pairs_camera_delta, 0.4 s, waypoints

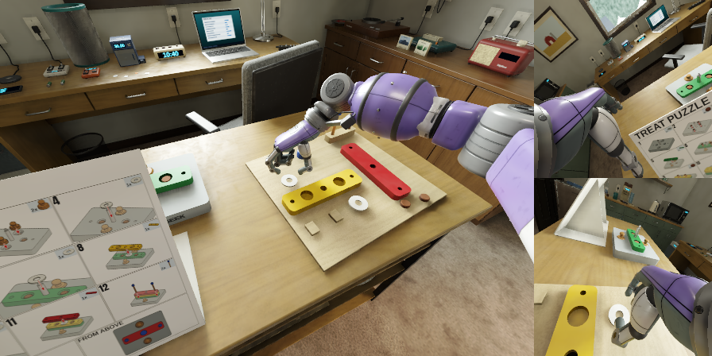R 57 -10 575, 0 85 53, -100 1 -2, 27, tips 16 17 110, 16 76 109, 6 44 72, -10 40 63. L -512 33 96, 0 70 71, 46 63 -62, 96, tips 15 12 123, 21 -106 124, 4 -106 125, -13 -107 122. Base. Head -27 45. Camera 440, 0 -70 -71

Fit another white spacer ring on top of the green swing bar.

R: position x=+1 y=+6 z=+7 rotation rx=+0.0 ry=+0.0 rz=-0.7 grip=+2 thumb thumb_x=+0 thumb_y=-2 thumb_z=-2 index index_x=+0 index_y=+2 index_z=-2 middle middle_x=+0 middle_y=+0 middle_z=+2 ring ring_x=+0 ring_y=+0 ring_z=+3 | L: position x=+0 y=+0 z=+0
